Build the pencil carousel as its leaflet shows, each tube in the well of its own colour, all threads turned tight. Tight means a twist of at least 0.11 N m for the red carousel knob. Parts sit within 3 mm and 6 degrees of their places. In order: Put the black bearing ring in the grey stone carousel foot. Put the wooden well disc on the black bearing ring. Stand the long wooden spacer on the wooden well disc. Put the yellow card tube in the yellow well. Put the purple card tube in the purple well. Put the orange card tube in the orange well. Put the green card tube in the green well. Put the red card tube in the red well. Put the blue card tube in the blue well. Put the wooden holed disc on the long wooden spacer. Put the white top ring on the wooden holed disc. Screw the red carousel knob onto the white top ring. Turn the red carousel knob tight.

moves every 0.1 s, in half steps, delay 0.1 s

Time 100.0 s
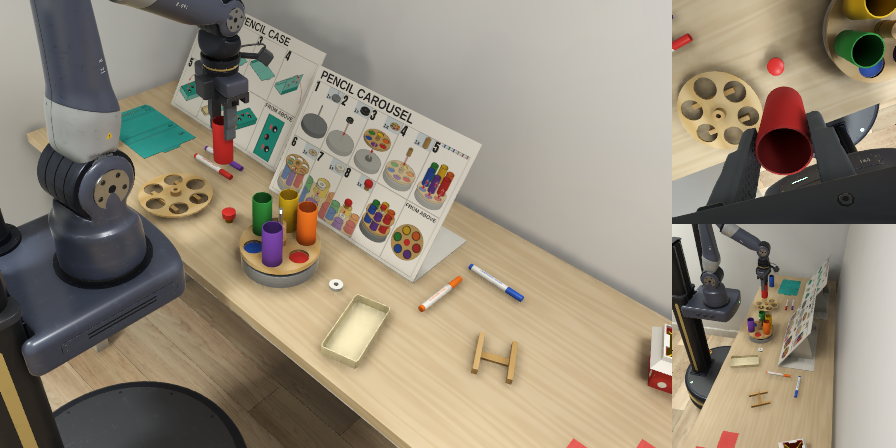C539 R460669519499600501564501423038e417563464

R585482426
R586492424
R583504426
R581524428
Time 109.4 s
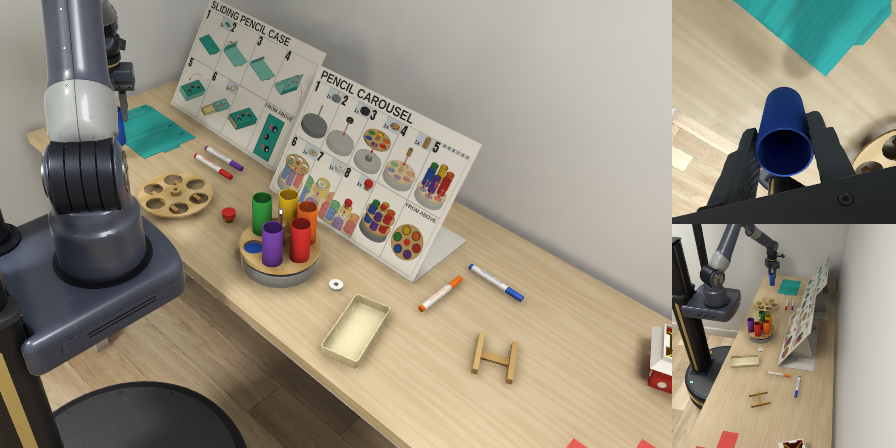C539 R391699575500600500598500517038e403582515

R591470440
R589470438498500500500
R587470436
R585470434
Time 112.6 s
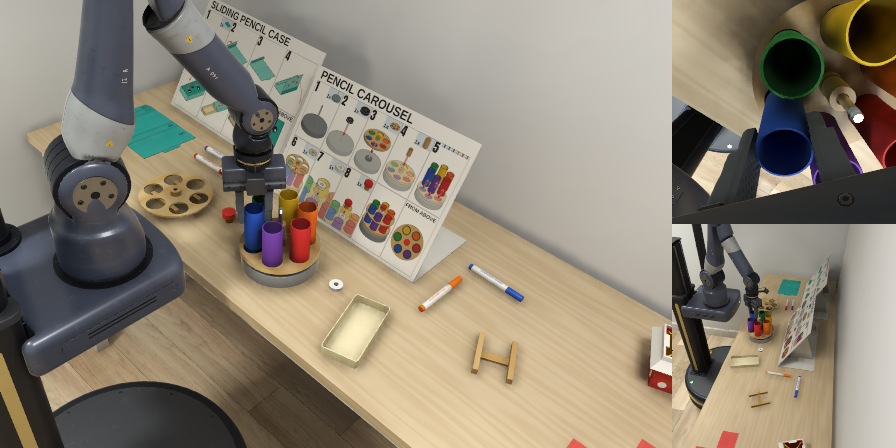C539 R476698492501600500598499517038e437567472

R500510498
R500510500
R500508500
R500504500
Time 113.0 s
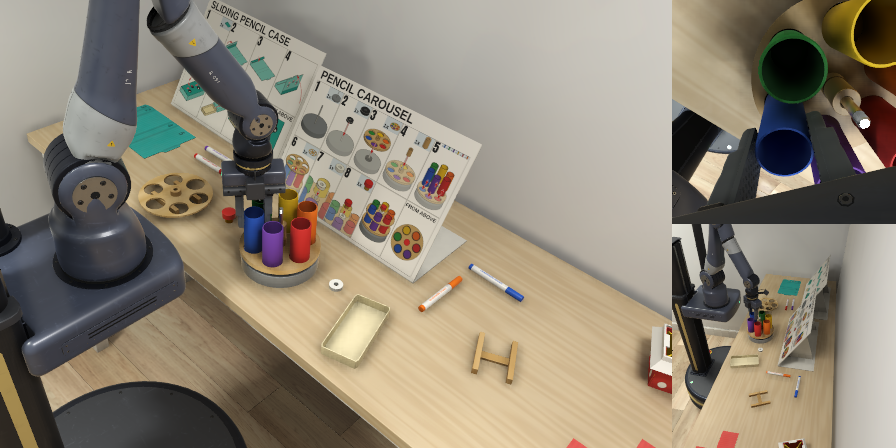C539 R476701492501600500598500517038e440568474

hold
hold
R500500500500500502509
hold
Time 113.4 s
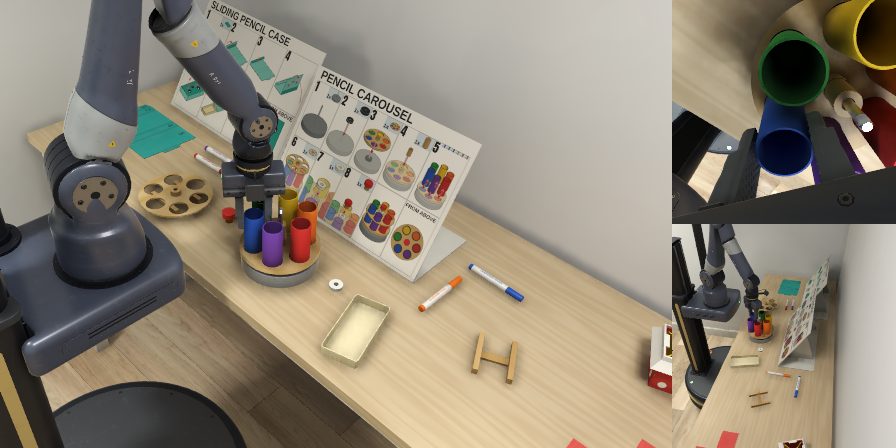C539 R476701492500600500598500517039e440568474

R500500498500500500500
hold
hold
hold
R500482500
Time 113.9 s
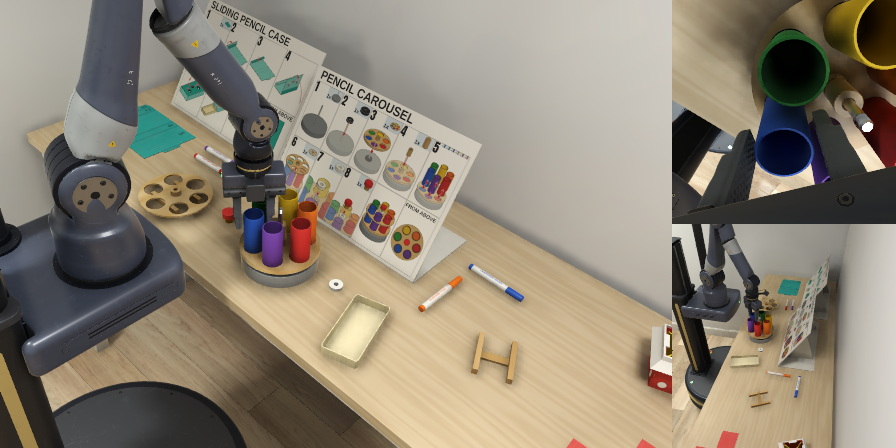C539 R476701492500600500598500517047e440568474

R498460502
R487440511500504500500
R473436527500506500500
R452454548500508500500
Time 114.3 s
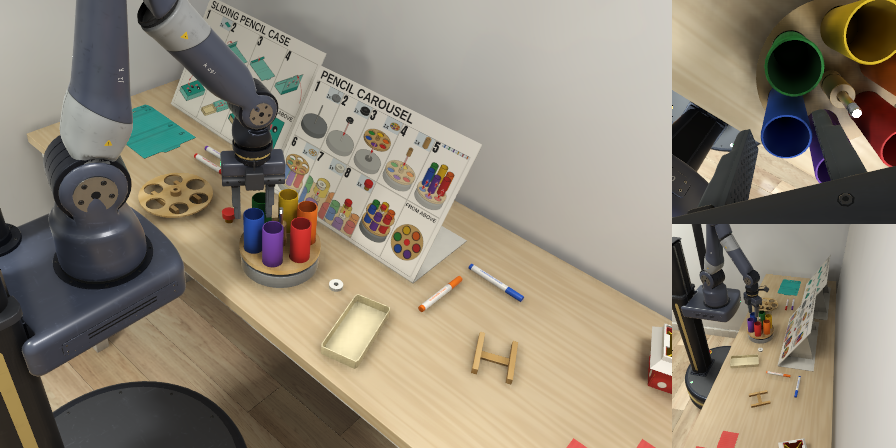C539 R475694493500600500599500516047e432565470

R437480563500512500500
R431506571500514500500
R429522575500514500500
R429534573502516502500
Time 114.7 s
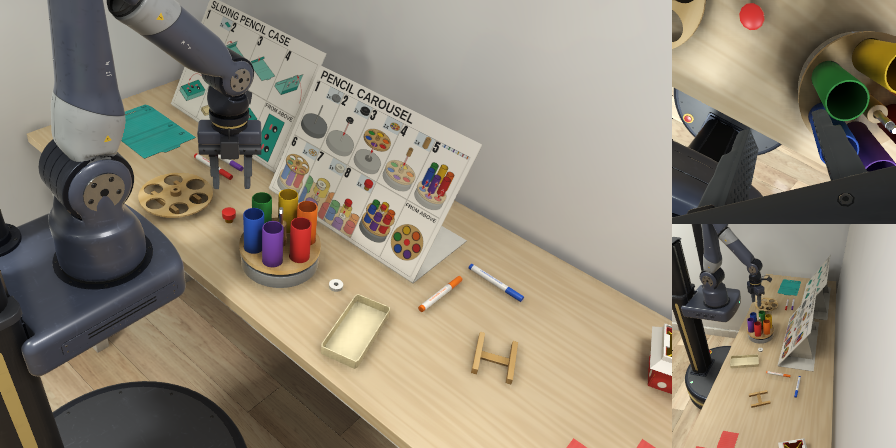C539 R462688505501600499600499508047e423564469

R431540571502516502500
R433544571502516502500
R433546571502514500500
R433546569502514500500
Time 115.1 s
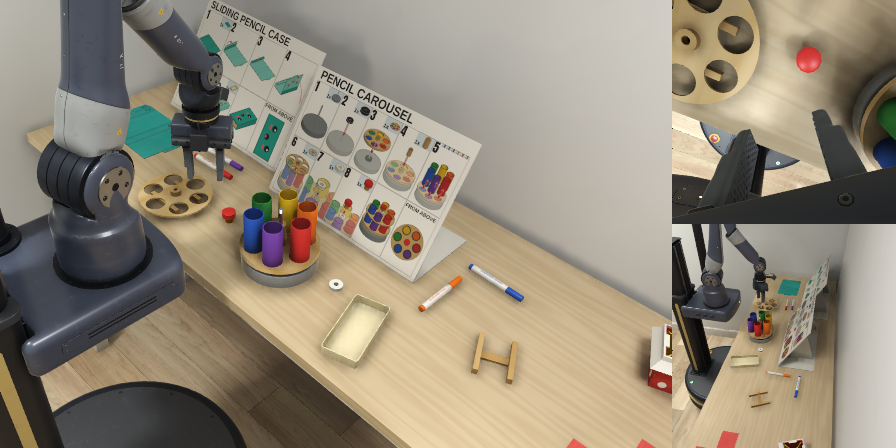C539 R447696521500600499600500496047e425566482

R435548569502514502500
R441550563502512502500
R448550554502510500500
R462542536
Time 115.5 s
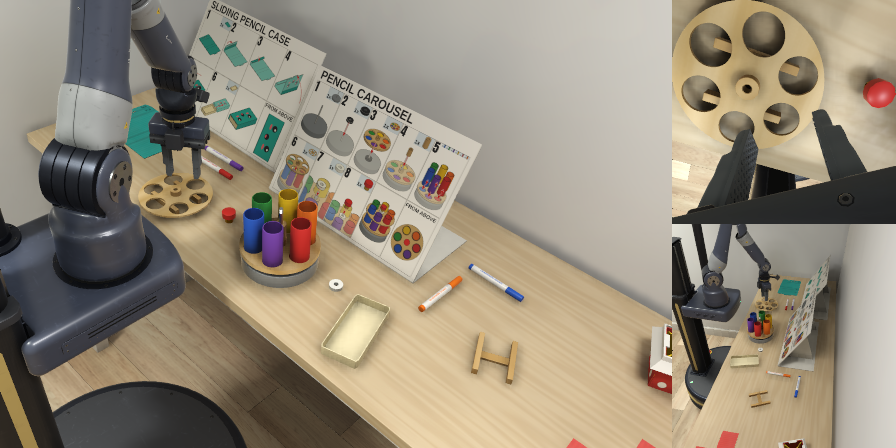C539 R433706536500600499599500487047e423572499

R479532521502502502500
R494518508500502502500
hold
R500500498
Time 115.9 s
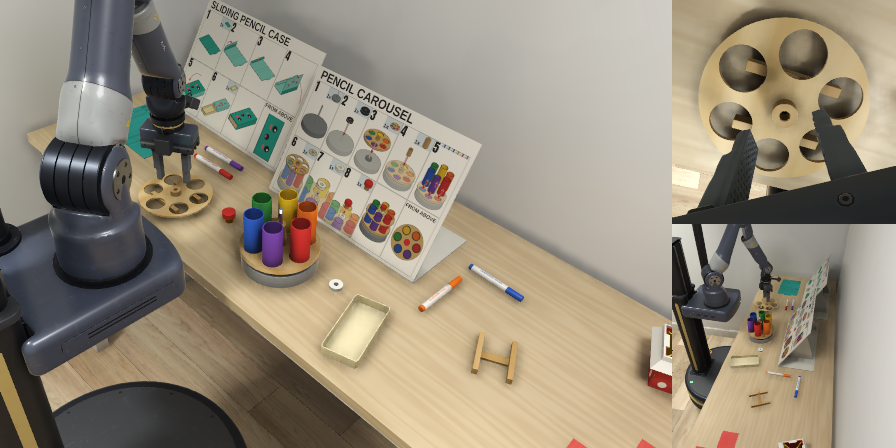C539 R427713541500600500599500484047e422577508

hold
hold
hold
R502518498
R502536498502500500500
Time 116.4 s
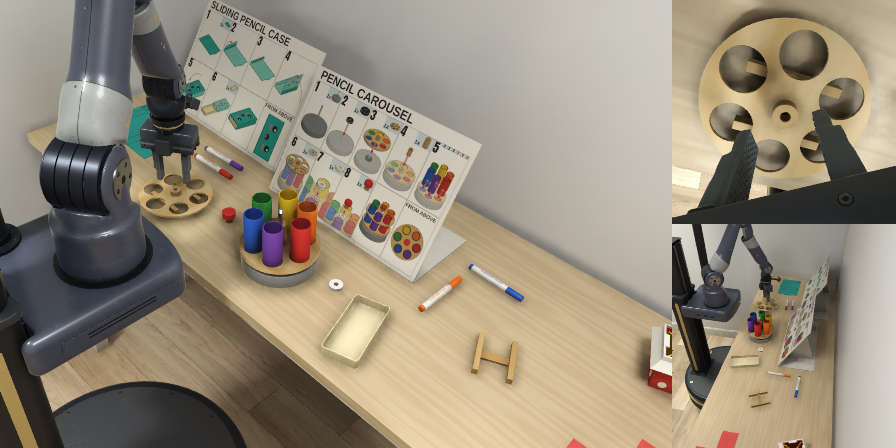C539 R427714541500600500599500483047e422577509

R502542500
R502534498
R500520498
R500506498
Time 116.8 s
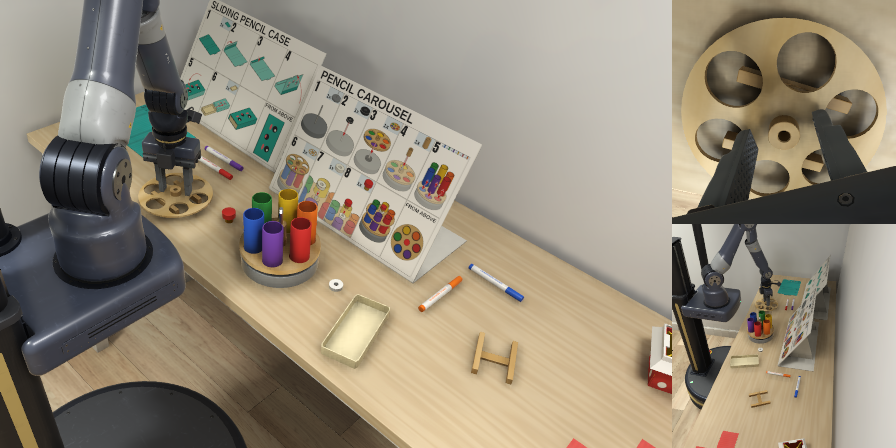C539 R428722541500600500599500483047e423582516

hold
R502498498500500500465
hold
hold
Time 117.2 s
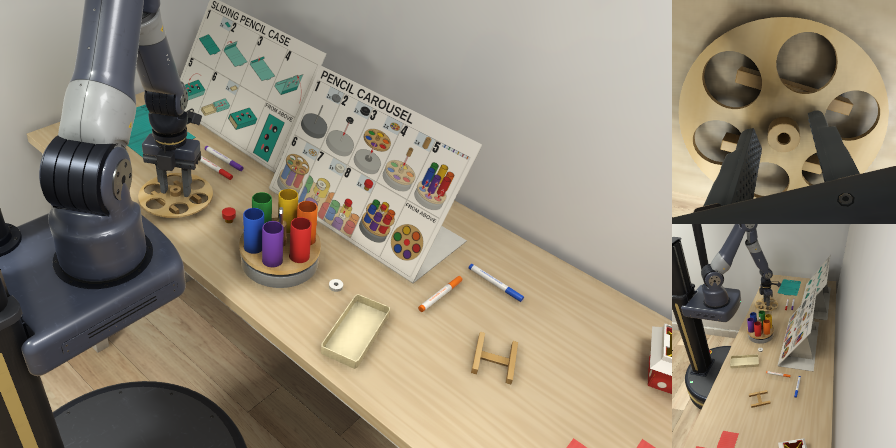C539 R428723541500600500599500483036e423583517

hold
hold
hold
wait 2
R500480498
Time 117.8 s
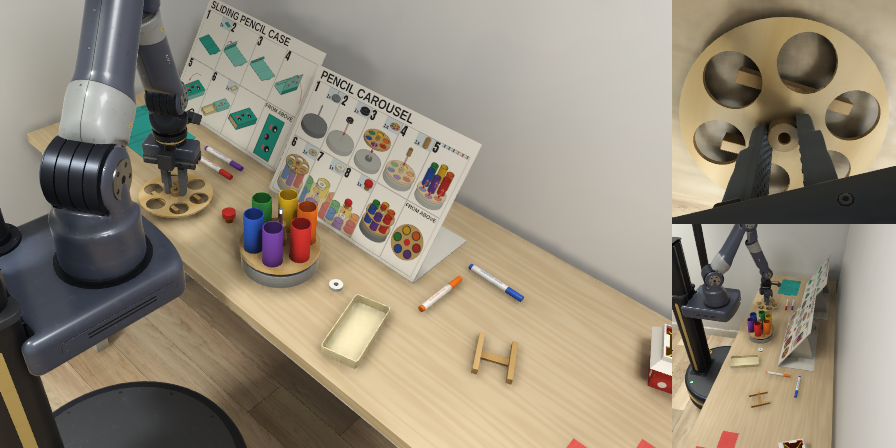C539 R428723541500600500599500483023e423583516

R500456498
R506430492500504500500
R515410487500506500500
R529404477500510500500
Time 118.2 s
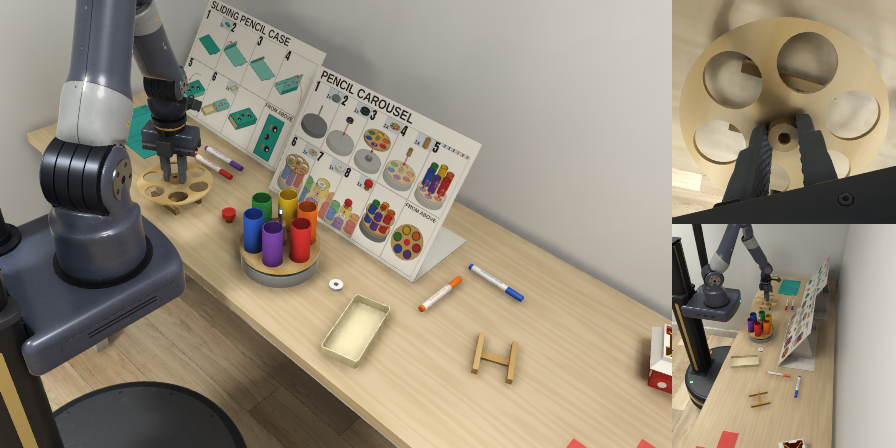C539 R429711541500600500598500482023e422577509

R544408466500512500500
R556424454498514500500
R569436445498516500500
R577454439500518500500
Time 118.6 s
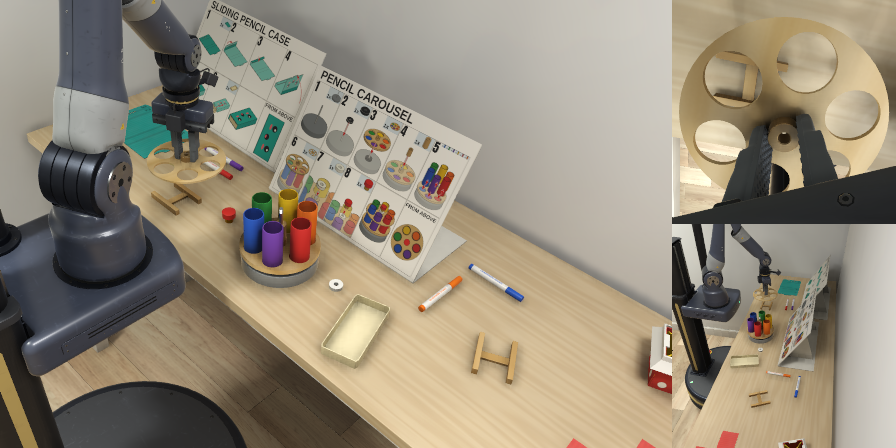C539 R439693533499600500596501473023e422567487

R581468436500520498500
R583480434498522498500
R587486434498522500500
R587492434498522500500
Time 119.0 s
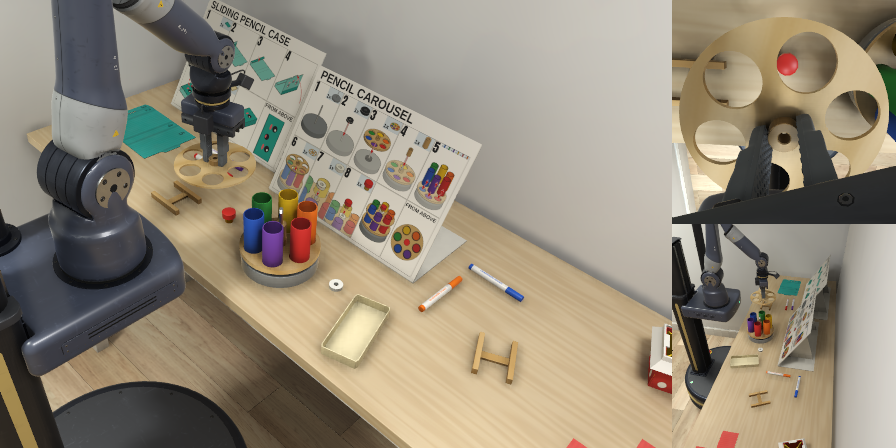C539 R456686519499600501591501458023e423564474

R587496434498522498500
R587498432498520498500
R587502434498518500500
R581508440498516500500
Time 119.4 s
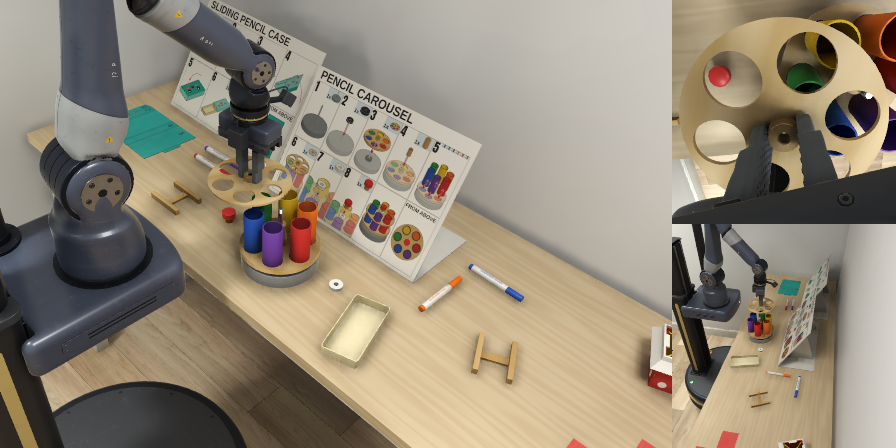C539 R475685505499600501583501445023e427564471

R571514445498512498500
R548518464500508498500
R525522481
R508516494
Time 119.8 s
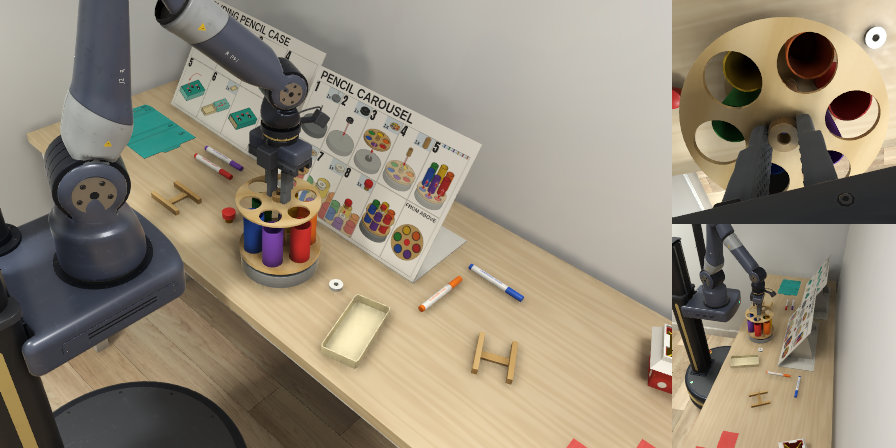C539 R487688495499600501578501438023e436566471

R502506498
hold
hold
R500502500
R502506500500502500500
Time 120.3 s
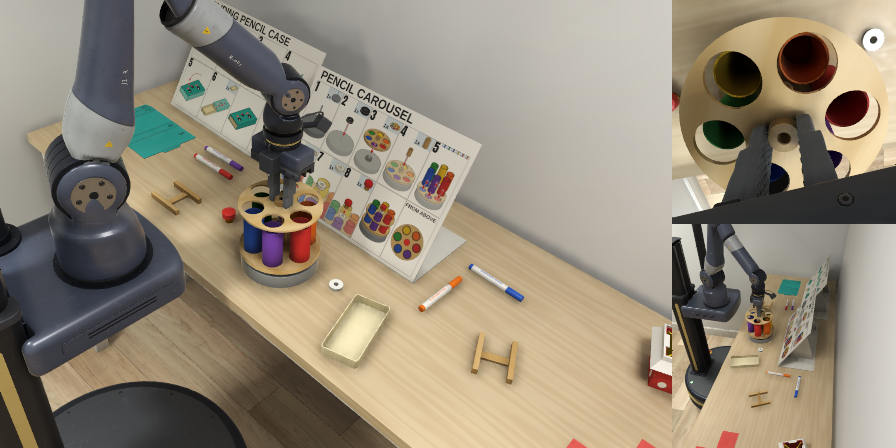C539 R488690495500600500578500438023e438567472

R502508500
R500510500
R500510498
R500510498
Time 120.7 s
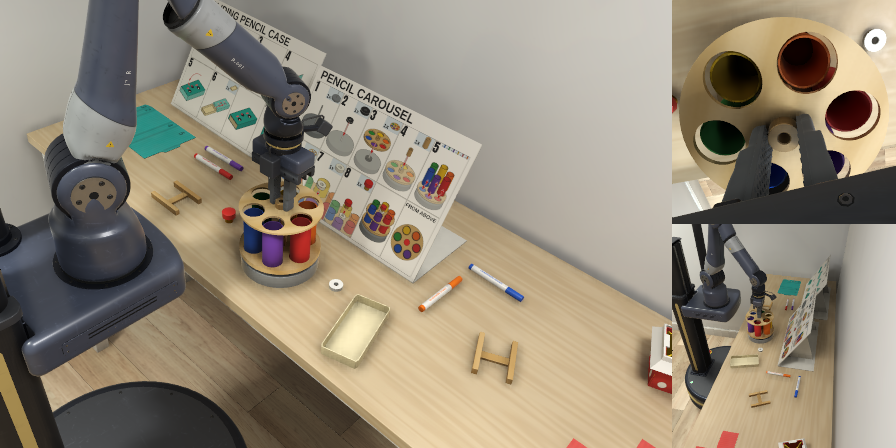C539 R488692495500600500578500437023e440567472

R500510500
R500498498
R500496498
hold
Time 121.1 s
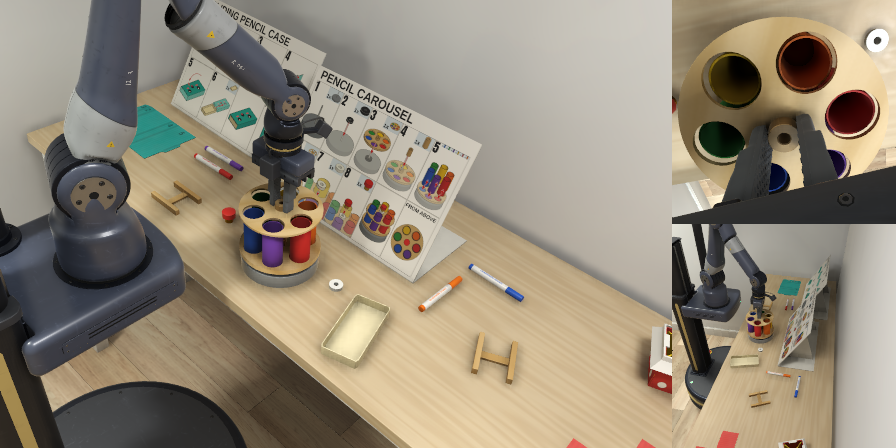C539 R488692495500600500578500437023e440568473

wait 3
R500500500
R500502500
R500504500
R500506498
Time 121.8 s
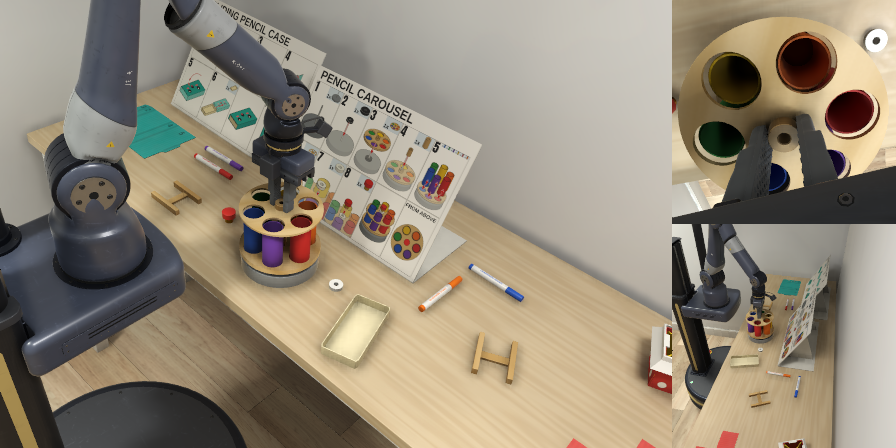C539 R488692495500600500578500437023e440568473

R500506498
R500506498498500500500
hold
R502504498
R500500498
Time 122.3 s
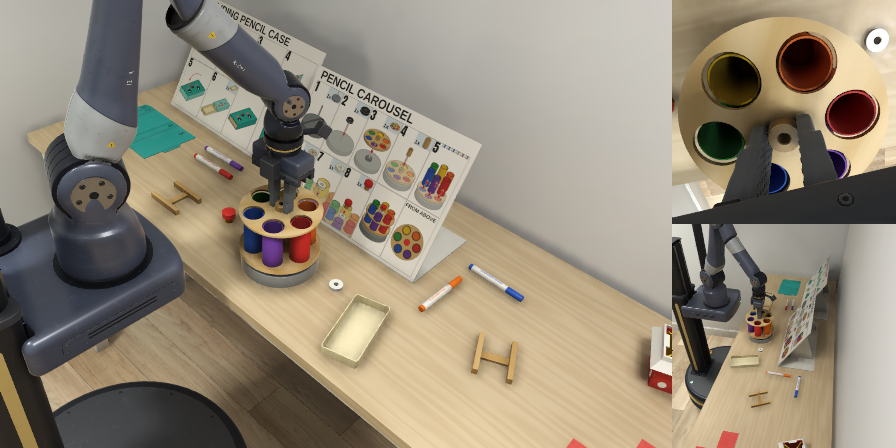C539 R488693495500600500578500437023e441568473

R500502498
R500504498
R498504498
R498504498
R498504500502500500500
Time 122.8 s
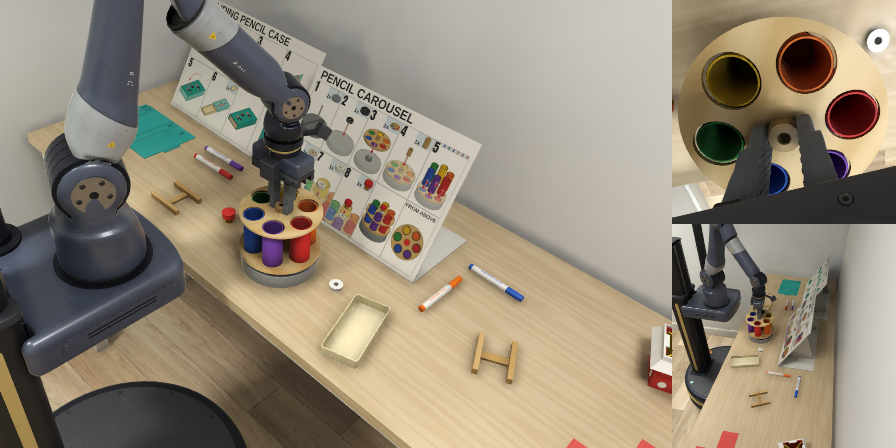C539 R488694495500600500578500437023e441568473

hold
R500502498
R500504498
R500504500
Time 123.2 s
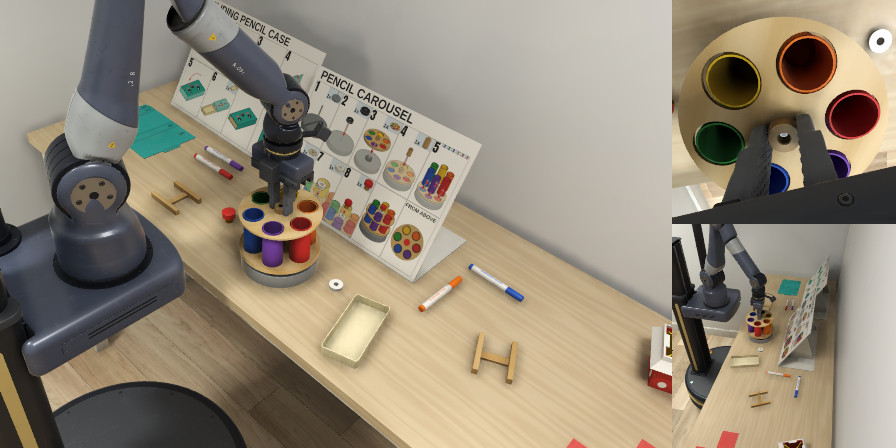C539 R488694495500600501578500437023e442568473

R500504500
R500504500
R500504500
R500504498
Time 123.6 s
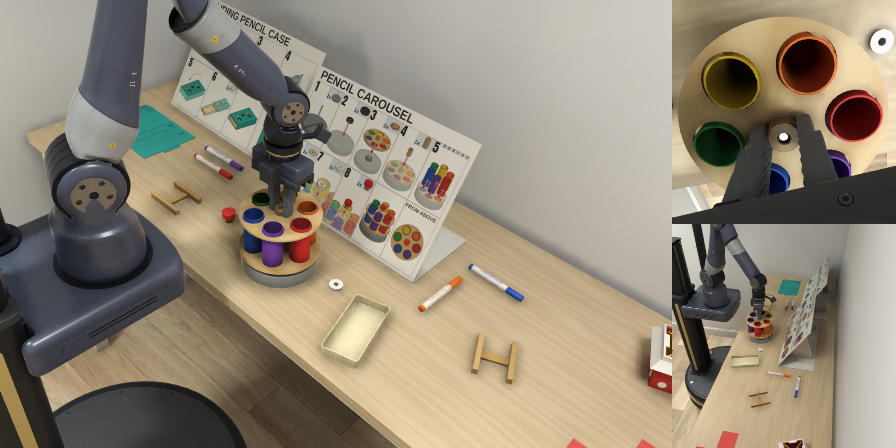C539 R488695495500600500578500437023e443569474

R500504498
R500504500
R498506500
R498506498
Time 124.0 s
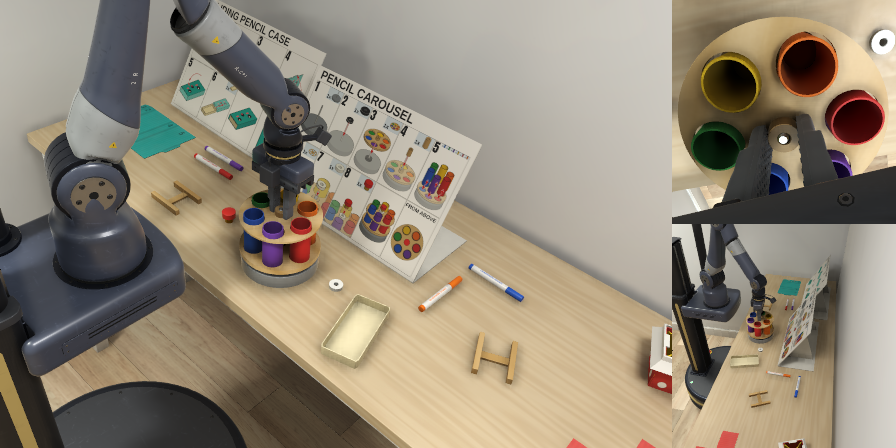C539 R488696495500600501578501437023e444569474

R500504498
R500504498
R500506500
R500506500
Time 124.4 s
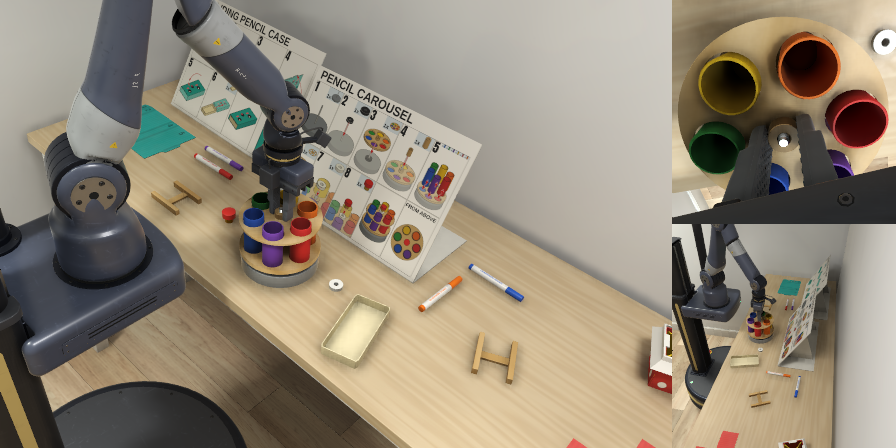C539 R488698495500600501578501437023e445569475

R500504500
R500502498
R498504498
R498506500
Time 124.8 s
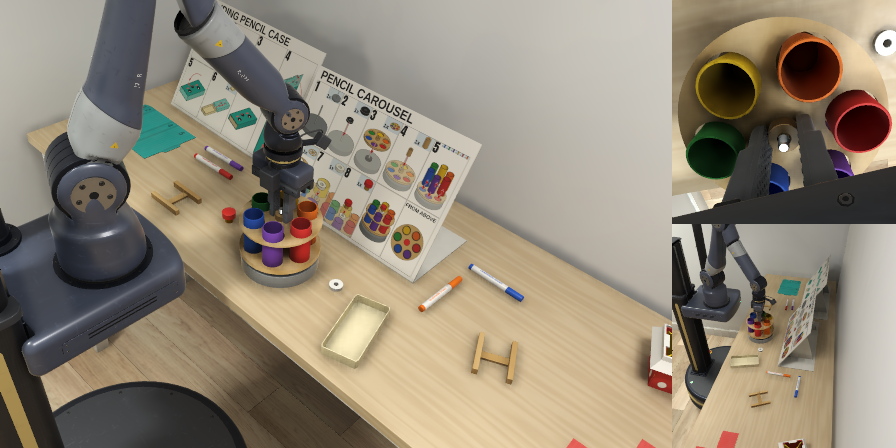C539 R488699495500600501578500437023e446570475

R500506500
R500504498
R500504498
R500504500
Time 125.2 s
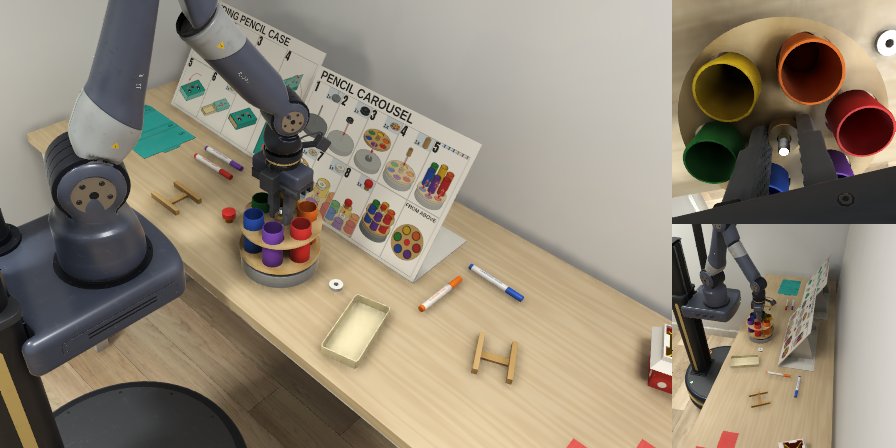C539 R488700495500600500578500437023e447570476

R500504500
R500504500
R500504498
R498506498
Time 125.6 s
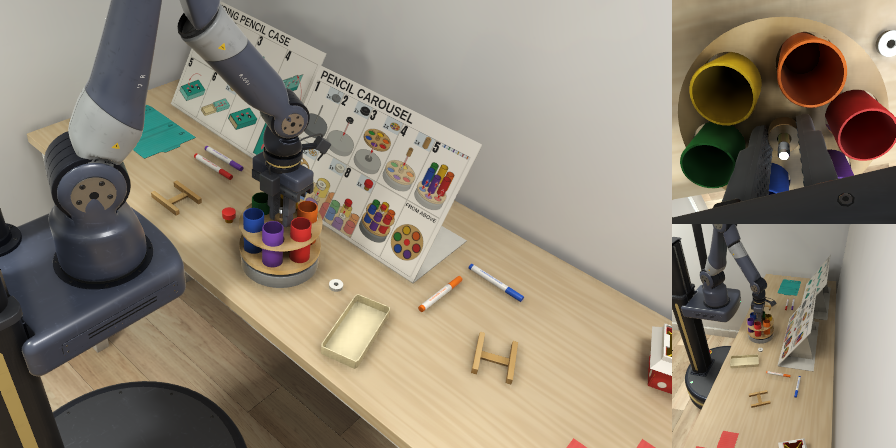C539 R488701495500600500578500437023e447571476

hold
R498508498
hold
R498506498
R498504498
hold
R500500500500500500500
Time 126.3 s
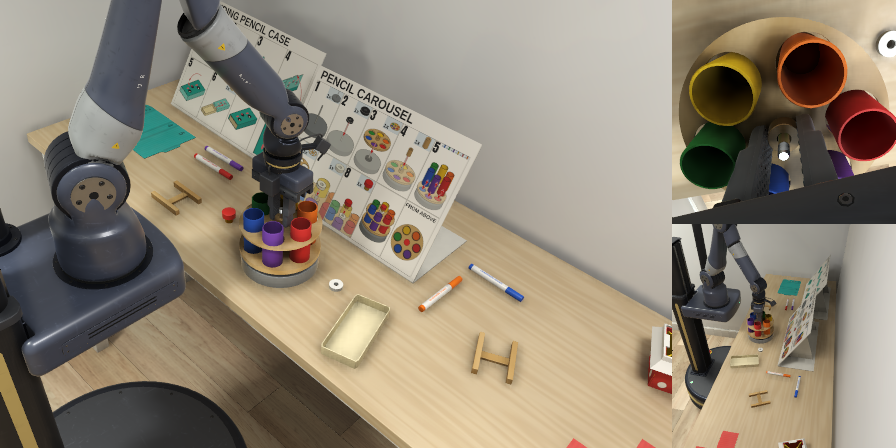C539 R488701496500600501578500437022e447571476

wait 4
R500500498500500500510
hold
hold
hold
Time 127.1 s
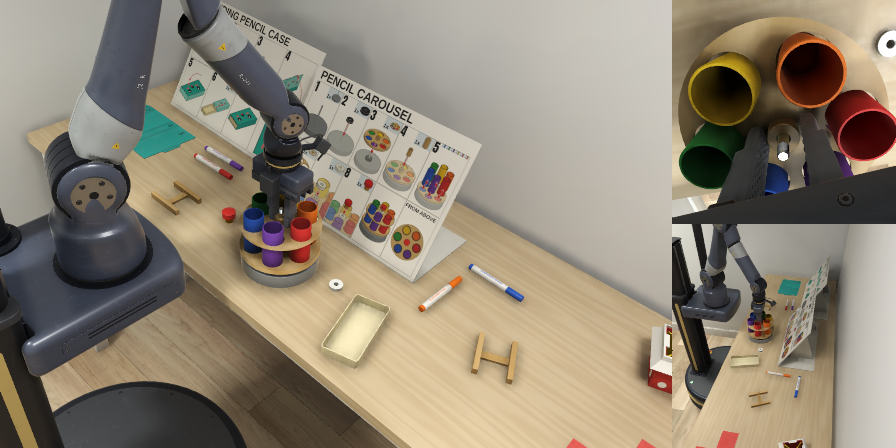C539 R488701495500600500578500437032e447571476

hold
hold
R500482500
R502460500502498498500
R510436494506490496500
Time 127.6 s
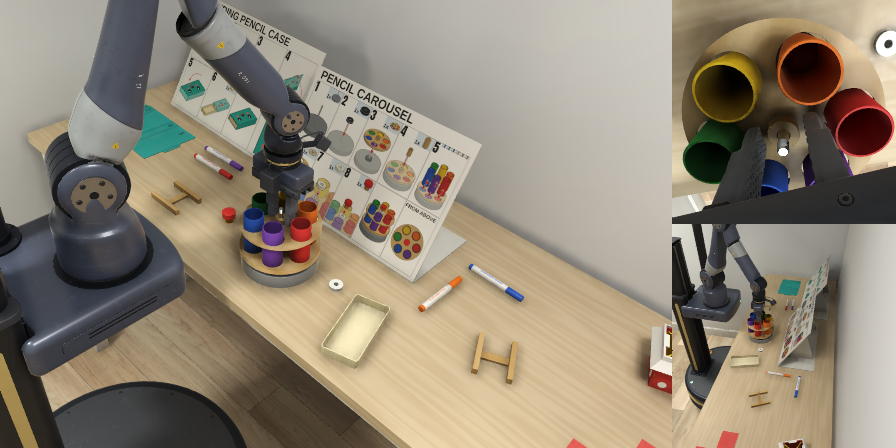C539 R488699496500600501578500437032e446570476

R521422487510484494500
R533432481514478491500
R541454478517472489500
R543474476518470491500
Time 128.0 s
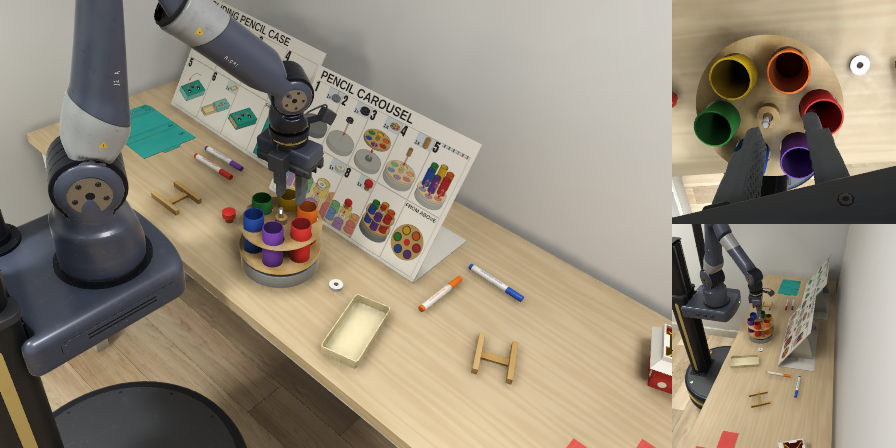C539 R494684493505599510586500449032e435566468

R543486478518472491500
R541490480518470491500
R539492480520470493500
R539494480520472495500
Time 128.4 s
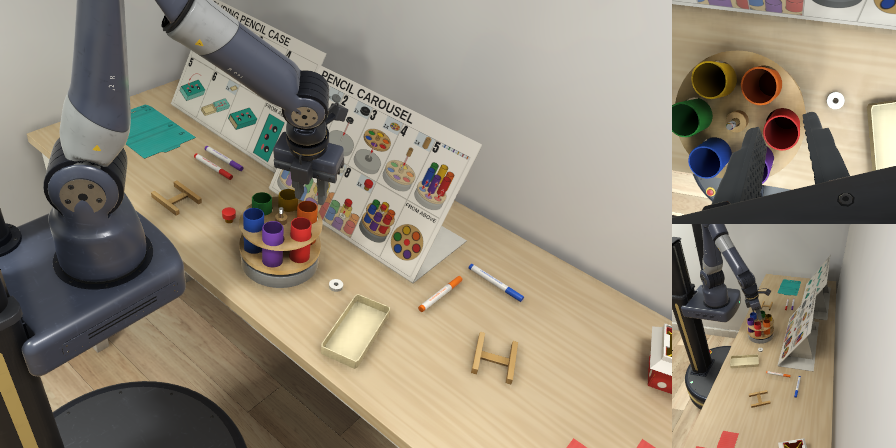C539 R503681488508596525595500469032e437566464

R537500480520472495517
R535514482520470495500
R533532481522470497500
R527556485520472499500
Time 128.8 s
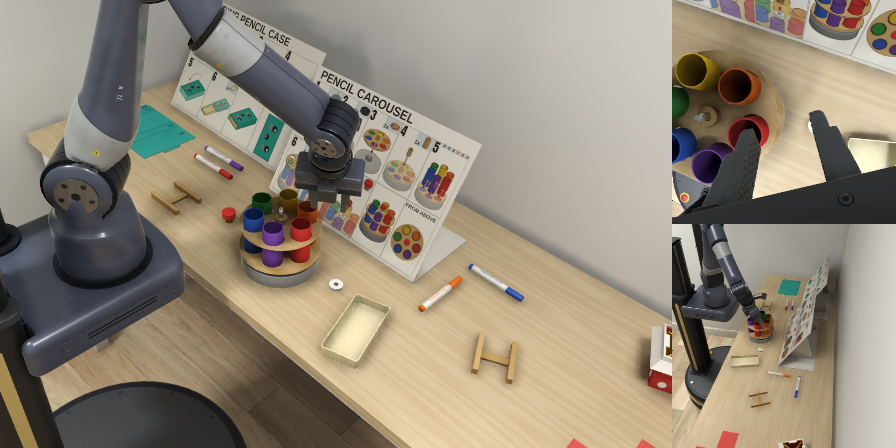C539 R511682483504591541600500490047e447569461

R523578487520472499500
R516592491518476499500
R508596494514480501500
R502592498510484500500
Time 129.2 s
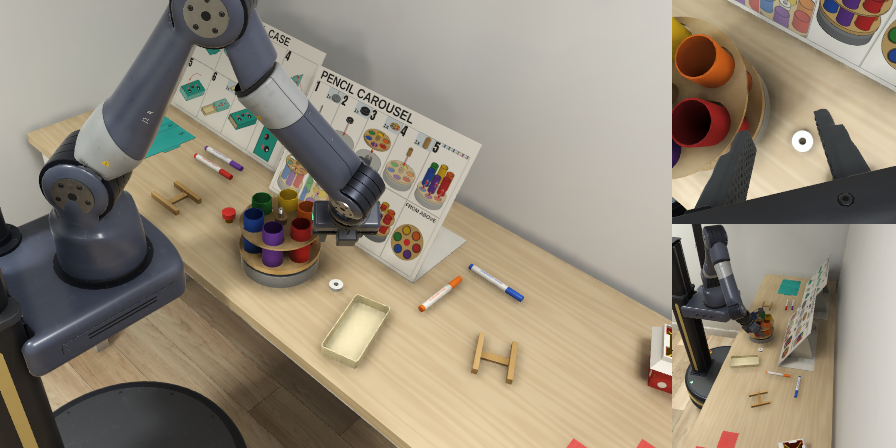C539 R516700481494584554600501510049e467580455

R502582498508488500500
R500562500506492500500
R498540500504496500500
R498518500
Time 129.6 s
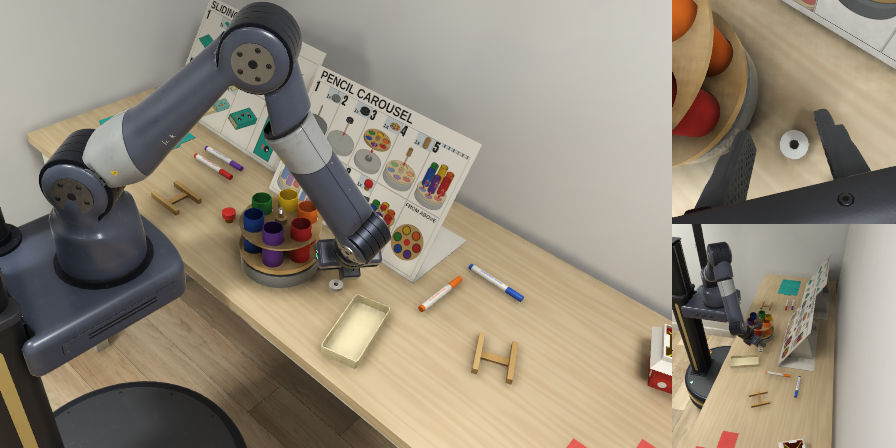C539 R516716481489581558598501518049e482593452

R498504500
hold
hold
hold
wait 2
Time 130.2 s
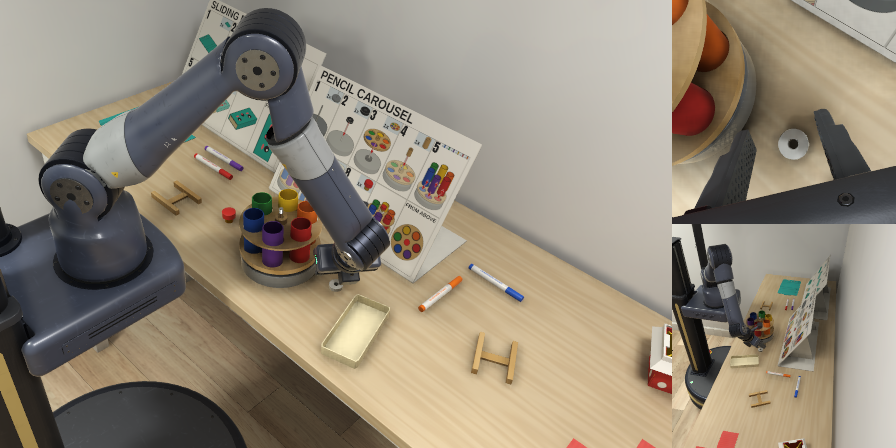C539 R516718481489581558598500518049e483595452

hold
R498500500
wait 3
R500514498
R500530498
R500536498
R500532498500498498500
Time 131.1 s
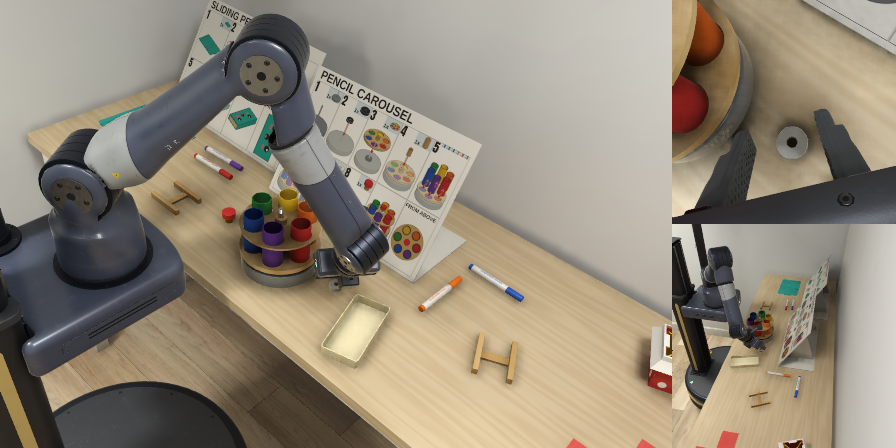C539 R516722480489581558598500518049e486599451

R500518498
hold
hold
R500500500500502500472
hold
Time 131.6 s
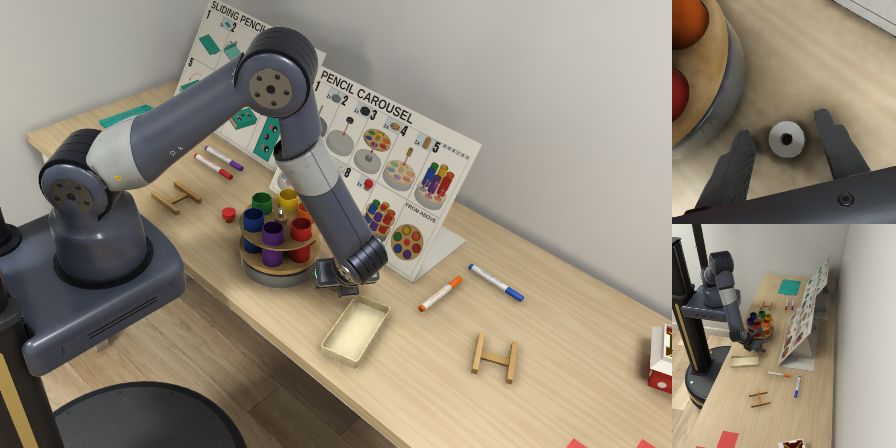C539 R516726480489581558598500519049e487601451

R498498500500500500500
R498498500
hold
hold
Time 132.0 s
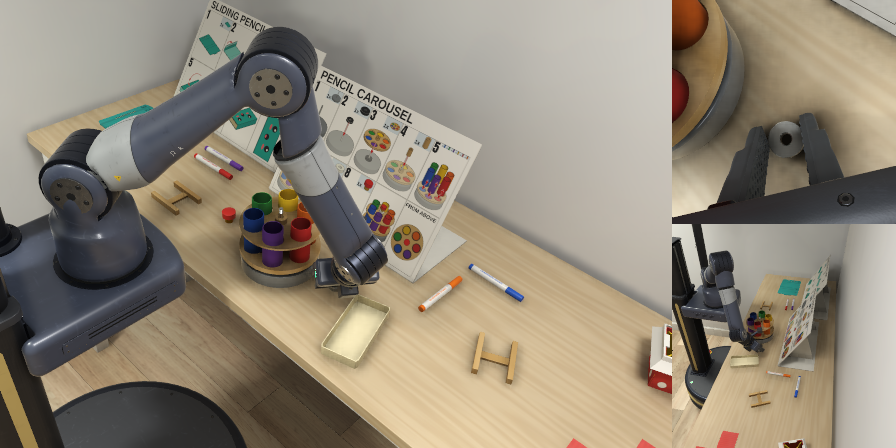C539 R516726480489581558598500518027e487601451

hold
R500500500500500500493
R500500500500500500504
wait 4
R498482500
R498462500
R496436502
